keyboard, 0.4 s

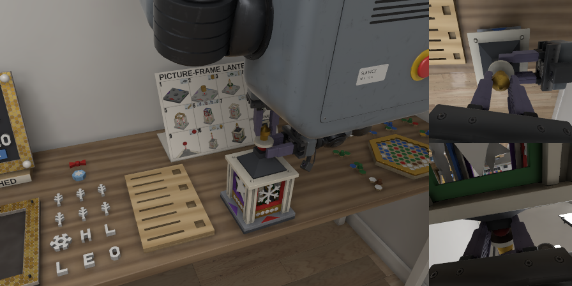R 145 538 790, -92 0 -38, 38 0 -92, 35. L 135 478 786, 0 100 0, 99 0 14, 29. Base. Camera 749, 1 55 83, 100 -2 0

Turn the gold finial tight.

R> x8 L> e10 x11
